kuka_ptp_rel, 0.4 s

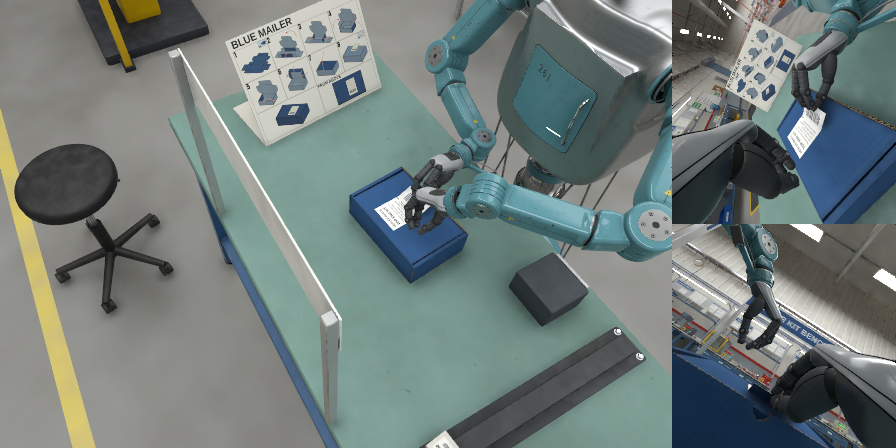R joints 31 21 -82 100 -67 -71 107, 468 -7 94, 81 21 -55, 57 -4 82, 0, tips 16 40 123, 22 50 124, 4 52 125. L joints 73 36 -75 90 81 -52 -42, 549 98 149, 31 4 -95, -11 99 0, 6, tips 15 -37 125, 21 -57 126, 4 -57 125. Torso joints 353. Base. Camera 1031 592 1135, -27 -49 -83, -88 48 0

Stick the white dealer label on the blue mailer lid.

R: PTP_REL {A1 0.02, A2 0.18, A3 0.05, A4 0.06, A5 0.03, A6 0.09, A7 0.12}
R: GRIP(0.1)
L: PTP_REL {A1 -0.28, A2 -4.61, A3 -0.88, A4 -2.69, A5 -2.87, A6 0.72, A7 2.41}
L: GRIP(5.6)
